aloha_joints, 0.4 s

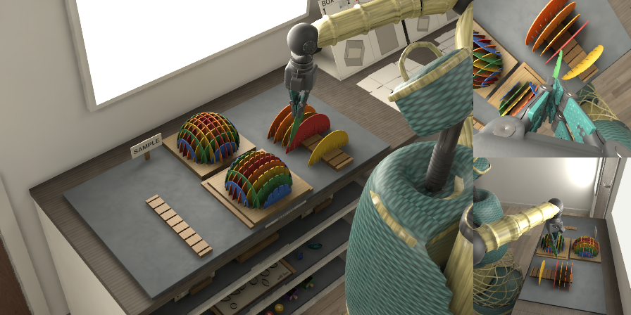R joints 132 39 67 120 121 81 -51, 576 -81 976, 0 -1 -100, -85 -53 1, 2. Torso joints 451. Base. Camera -450 907 2063, 59 -44 -67, -60 -80 0
[2.302, 0.674, 1.174, 2.089, 2.106, 1.407, -0.883, 0.02, 0.451, 0.000, 0.000, 0.000]

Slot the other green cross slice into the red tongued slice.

[2.241, 0.623, 1.269, 2.085, 2.092, 1.424, -1.270, 0.00, 0.451, 0.000, 0.000, 0.000]
